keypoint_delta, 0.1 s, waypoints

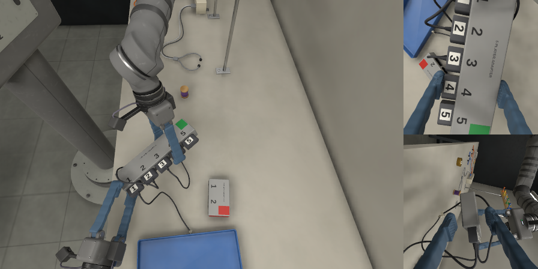R -174 571 127, 15 9 98, -35 -93 14, 50. L -66 542 243, 17 94 -29, -59 33 74, 88. Camera 1499, 4 89 46, 100 -4 0

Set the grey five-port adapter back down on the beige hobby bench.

R488493423500498501500498500 L514498507524487471478513529
